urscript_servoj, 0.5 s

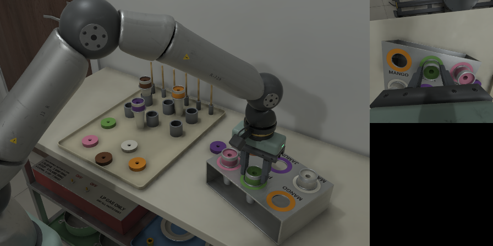R joints 34 36 -5 88 4 56 -40, 494 -351 106, 0 0 -100, 0 100 0, 41. Torso joints 507. Base. Camera -154 -628 735, 66 49 -57, 58 -81 -2
servoj([0.5988, 0.6356, -0.0863, 1.5361, 0.0645, 0.9734, -0.7047])
rq_move(159)
set_torso([0.507])
set_base([0.000, 0.000, 0.0000])

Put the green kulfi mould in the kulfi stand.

servoj([0.5983, 0.6233, -0.0872, 1.5301, 0.0632, 0.9905, -0.7043])
rq_move(110)
